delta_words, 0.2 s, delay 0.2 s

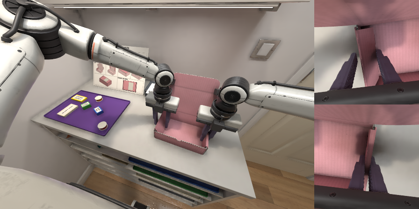R 209 426 236, 0 100 0, 93 0 -36, 9. L 21 423 317, 1 100 0, 93 -1 -36, 45. Base. Head 17 43. Camera 452, 0 68 73, 100 0 0

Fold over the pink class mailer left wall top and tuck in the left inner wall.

R right 0 tipaway 0 close 9 L left 2 down 4 away 1 tipaway 0 close 40 B500500500 E500500
